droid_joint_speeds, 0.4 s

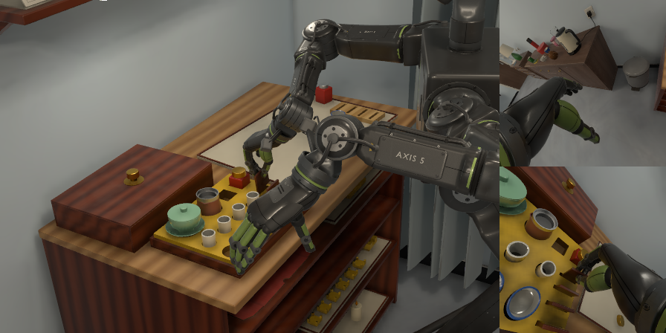R joints 86 26 -106 110 45 -97 110, 473 -116 894, 0 -16 -99, 91 -40 6, 1, tips 15 39 124, 24 54 125, 6 55 125, -10 43 56, -22 41 51. L joints 61 113 -47 122 84 -68 41, 341 489 1097, 0 0 -100, -92 -38 0, 96, tips 15 12 123, 21 -106 124, 4 -106 125, -13 -107 122, -28 -104 102. Torso joints 424. Base. Camera 185 1368 1750, 18 -86 -49, -98 -18 -6

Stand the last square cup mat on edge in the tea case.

[-0.04, -0.02, -0.01, -0.05, -0.04, 0.04, 0.01, 1.00, 0.000, 0.000, 0.000, 0.000, 0.000, 0.000, 0.000, 0.000, 0.000, 0.000, 0.000, 0.000, 0.000, 0.000, 0.000, 0.00, 0.00, 0.00, 0.00, 0.00, 0.00, 0.00, 0.00, 0.000, 0.000, 0.000, 0.000, 0.000, 0.000, 0.000, 0.000, 0.000, 0.000, 0.000, 0.000, 0.000, 0.000, 0.000, 0.000, 0.000, 0.000, 0.000]
